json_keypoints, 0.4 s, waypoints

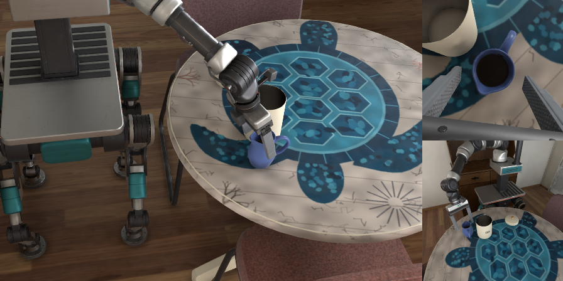R 507 515 810, -11 30 -95, 94 35 0, 98. Camera 1593 123 1961, -68 17 -71, 19 98 5
{"arm": {"points": [520.3, 479.3, 923.9, 451.7, 494.7, 810.2, 562.1, 536.3, 810.4]}}

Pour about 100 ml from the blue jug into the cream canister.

{"arm": {"points": [515.2, 492.4, 880.5, 446.6, 507.3, 766.7, 557.0, 549.0, 766.8]}}
